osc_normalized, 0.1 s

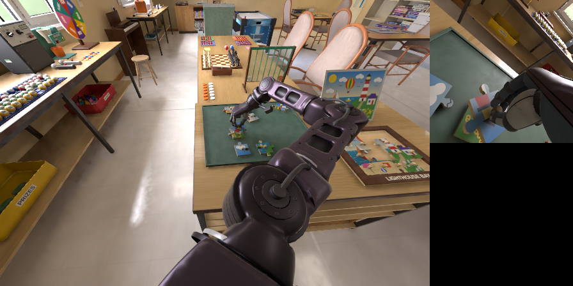R 247 -561 75, 0 -1 -100, 87 48 0, 5, tips 13 30 104, 20 47 105, 5 49 105, -8 35 51, -18 34 46. Base. Head -60 48. Camera 88 -72 511, 34 -58 -74, -87 -50 0

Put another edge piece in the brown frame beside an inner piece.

[-0.068, 0.036, 0.000, 0.002, 0.000, 0.209, 1.00, 0.000, 0.000, 0.000, 0.000, 0.000, 0.000, 0.000, 0.000, 0.000, 0.000, 0.000, 0.000, 0.000, 0.000, 0.000, 0.000, 0.000, 0.000, 0.000, 0.000]
